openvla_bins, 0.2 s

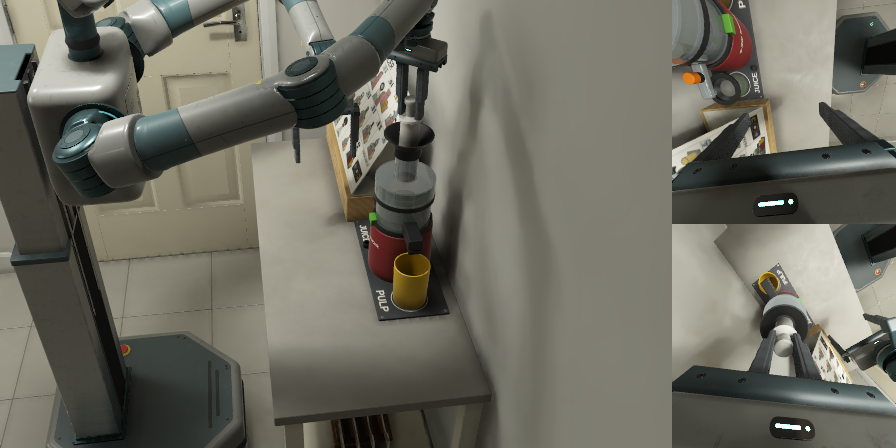R 160 -243 1553, 2 76 65, -83 -35 44, 30. L -26 -173 1795, 0 78 63, -98 12 -15, 128. Base. Camera 1242, 0 -78 -63

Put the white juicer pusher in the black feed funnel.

127 142 139 128 128 128 0 128 128 128 128 128 128 255 128 128 128
